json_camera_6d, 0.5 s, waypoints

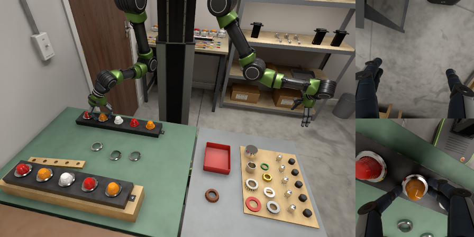R -421 -9 1093, -2 76 65, 93 -22 28, 51, tips 0 -34 145, 12 34 146, -12 34 147. L 705 -15 1136, -3 76 65, -1 -65 76, 126, tips 0 75 145, 12 -74 147, -12 -74 147. Camera 761, 3 -76 -65
{"right": {"position": [-0.421, -0.009, 1.093], "rotation": [-0.356, -0.613, 0.706, 0.934, -0.219, 0.281], "gripper": 0.051, "thumb": [0.000, -0.034, 0.145], "index": [0.012, 0.034, 0.146], "middle": [-0.012, 0.034, 0.147]}, "left": {"position": [0.705, -0.015, 1.136], "rotation": [-0.999, -0.019, -0.026, -0.007, -0.648, 0.762], "gripper": 0.126, "thumb": [0.000, 0.075, 0.145], "index": [0.012, -0.074, 0.147], "middle": [-0.012, -0.074, 0.147]}}

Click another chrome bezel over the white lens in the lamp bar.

{"right": {"position": [-0.417, -0.006, 1.043], "rotation": [-0.348, -0.613, 0.709, 0.937, -0.213, 0.276], "gripper": 0.073, "thumb": [0.000, -0.045, 0.146], "index": [0.012, 0.045, 0.146], "middle": [-0.012, 0.045, 0.147]}, "left": {"position": [0.705, -0.016, 1.137], "rotation": [-1.000, -0.020, -0.024, -0.005, -0.648, 0.761], "gripper": 0.126, "thumb": [0.000, 0.075, 0.145], "index": [0.012, -0.074, 0.147], "middle": [-0.012, -0.074, 0.147]}}
